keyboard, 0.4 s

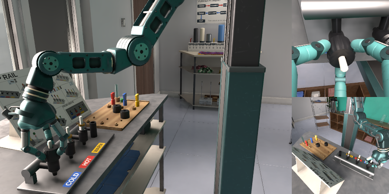R -276 339 634, 13 98 14, 66 -19 73, 36, tips 0 -26 152, 23 13 152, -23 13 152. Base. Camera 439, -1 29 96, 100 3 0

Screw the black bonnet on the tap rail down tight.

> z5 thumb 0 -11 3 index 11 6 4 middle -13 8 4
